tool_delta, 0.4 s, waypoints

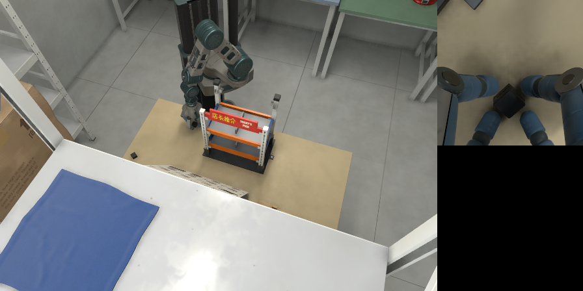R -193 1460 1060, -2 100 -5, -93 0 36, 40, tips 0 -30 157, 29 0 158, 0 29 157, -29 0 157. Base. Camera 1481, -4 85 53, 100 4 0

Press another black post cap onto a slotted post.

R500500500499499500484t500509500i491500500m500491500r507500501 B500500500
